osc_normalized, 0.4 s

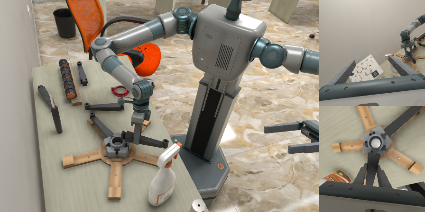R 600 -103 116, 15 7 -99, -90 -40 -17, 35. L 563 407 465, 68 -73 -7, -69 -60 -41, 128. Base. Camera 1264 358 1092, -64 -35 -68, -56 82 9

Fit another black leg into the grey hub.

[0.011, 0.033, -0.070, -0.001, -0.004, -0.038, 0.62, -0.001, -0.002, 0.001, 0.000, 0.000, 0.000, -1.00, 0.000, 0.000, 0.000]
